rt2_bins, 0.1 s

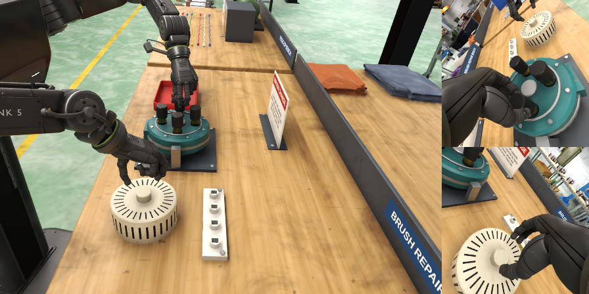R 507 -173 999, 0 0 -100, 82 58 0, 46, tips 12 10 104, 20 68 105, 6 69 105, -9 33 56, -18 32 50. L 488 158 1013, 0 1 -100, -56 83 1, 21, tips 18 -22 104, 19 -57 106, 3 -54 105, -8 -34 48, -18 -34 43. Base. Camera 732 -655 1435, -12 82 -56, 98 19 7

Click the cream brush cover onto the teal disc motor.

0 128 128 128 128 128 128 111 128 128 128 128 128 128 128 128 128 128 128 128 128 128 128 128 128 128 128 128 117 235 127 128 128 128 128 128 128 128 128 128 128 128 128 128 128 128 128 128
